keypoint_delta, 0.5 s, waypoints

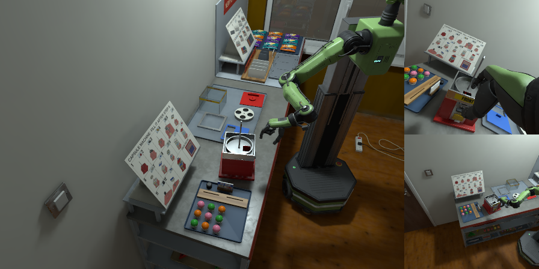R 303 971 1026, -35 93 -13, -91 -30 27, 36, tips 15 12 125, 15 82 126, 6 43 74, -10 40 66. Base. Camera 1210, -1 67 74, 100 2 0

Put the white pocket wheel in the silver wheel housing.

R519661617597489481582517423t500500500i500500500m500500499r500500500 B500500500
